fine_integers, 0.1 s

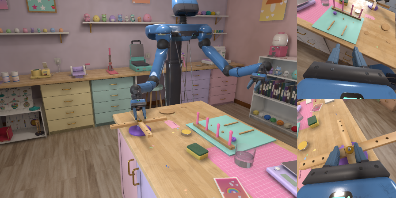R 663 -633 91, 83 -13 -54, -16 -99 -1, 46. L 724 179 206, 25 -77 -59, -95 -31 0, 40. Base. Camera 1726 -978 594, -88 33 -33, 35 94 -1
66261,-63315,9079,26861,-2173,14727,4570,72372,17851,20578,19455,-14136,9906,4030,0,0,0

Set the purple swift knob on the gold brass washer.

65365,-59850,9861,26871,-2079,14698,4570,72356,17867,20590,19454,-14136,9907,4030,3,-19,-3
